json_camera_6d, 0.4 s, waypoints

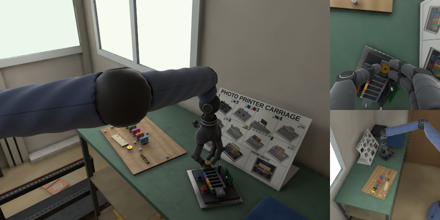R 173 206 1019, 5 87 49, 85 -30 44, 20, tips 0 -22 175, 15 19 177, -15 20 177. Base. Camera 736, -1 -88 -47
{"arm": {"position": [0.173, 0.206, 1.019], "rotation": [-0.527, -0.397, 0.752, 0.848, -0.297, 0.438], "gripper": 0.020, "thumb": [0.000, -0.022, 0.175], "index": [0.015, 0.019, 0.177], "middle": [-0.015, 0.020, 0.177]}, "base": [0.000, 0.000, 0.000]}

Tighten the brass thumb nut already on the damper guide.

{"arm": {"position": [0.174, 0.201, 1.014], "rotation": [-0.767, -0.301, 0.567, 0.642, -0.368, 0.673], "gripper": 0.025, "thumb": [0.000, -0.024, 0.176], "index": [0.015, 0.022, 0.178], "middle": [-0.015, 0.023, 0.178]}, "base": [0.000, 0.000, 0.000]}
